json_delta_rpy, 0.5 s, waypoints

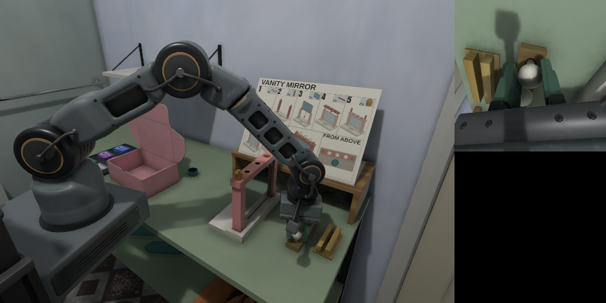R 286 -483 49, 0 0 -100, -16 99 0, 29. Base. Camera -261 -525 523, 83 36 -42, 39 -92 -1

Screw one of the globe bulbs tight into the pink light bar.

{"arm": {"position": {"x": 7.1, "y": 60.5, "z": 136.3}, "rotation": {"roll": -0.3, "pitch": 0.7, "yaw": 32.1}, "grip": 0.29}}
